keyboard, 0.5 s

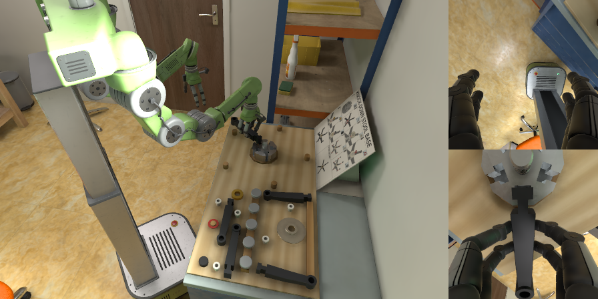R 102 902 1051, 1 100 1, -73 1 -68, 24, tips 18 -19 146, 18 21 146, -18 20 146, -18 -19 145. L -169 828 1248, 0 100 0, 48 0 -88, 126, tips 18 74 147, 18 -74 147, -18 -74 147, -18 74 147. Base. Camera 991, -1 70 72, 100 2 0

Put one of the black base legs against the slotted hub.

R> d2 f6 s1 x15
